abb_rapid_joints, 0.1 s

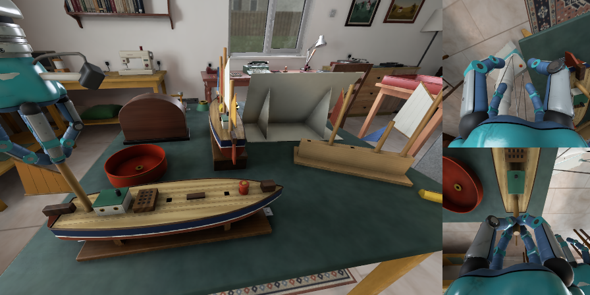R joints 89 7 -75 66 87 -85 -40, 444 80 203, 0 3 -100, -43 90 3, 4, tips 0 -8 121, 9 0 122, 0 9 122, -8 0 122. L joints 63 65 -74 125 -104 80 78, 355 249 146, 1 0 -100, 100 8 1, 53, tips 0 33 123, 33 0 123, 0 -34 123, -33 0 123. Torso joints 483. Base. Head -28 32. Camera 154 -42 338, 75 -40 -53, -47 -88 0
T_ROB_R: MoveAbsJ [89.1,7.0,-74.7,65.8,86.9,-85.3,-40.1], vmax, fine, tool0;
T_ROB_R: g_MoveTo 3.8;
T_ROB_R: Set_thumb [0.0,-8.5,121.5];
T_ROB_R: Set_index [9.0,0.0,122.0];
T_ROB_R: Set_middle [0.0,8.7,122.2];
T_ROB_R: Set_ring [-8.2,0.0,122.2];
T_ROB_L: MoveAbsJ [62.5,65.3,-73.6,125.4,-103.6,79.7,78.4], vmax, fine, tool0;
T_ROB_L: g_MoveTo 53.4;
T_ROB_L: Set_thumb [0.0,33.1,122.9];
T_ROB_L: Set_index [33.0,0.0,122.8];
T_ROB_L: Set_middle [0.0,-33.7,123.5];
T_ROB_L: Set_ring [-33.3,0.0,123.2];
Set_torso [482.8];
Set_base [0.0,0.0,0.0];
Set_head [-27.9,32.0];

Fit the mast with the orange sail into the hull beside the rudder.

T_ROB_R: MoveAbsJ [87.9,6.2,-75.6,64.5,86.3,-84.5,-40.7], vmax, fine, tool0;
T_ROB_R: g_MoveTo 0.0;
T_ROB_R: Set_thumb [0.0,19.4,97.6];
T_ROB_R: Set_index [-30.2,0.0,80.2];
T_ROB_R: Set_middle [0.0,-31.1,80.2];
T_ROB_R: Set_ring [30.5,0.0,80.3];
T_ROB_L: MoveAbsJ [62.6,65.3,-73.5,125.0,-103.3,79.7,78.0], vmax, fine, tool0;
T_ROB_L: g_MoveTo 53.3;
T_ROB_L: Set_index [32.9,0.0,122.7];
T_ROB_L: Set_middle [0.0,-33.6,123.5];
T_ROB_L: Set_ring [-33.0,0.0,122.9];
Set_torso [481.9];
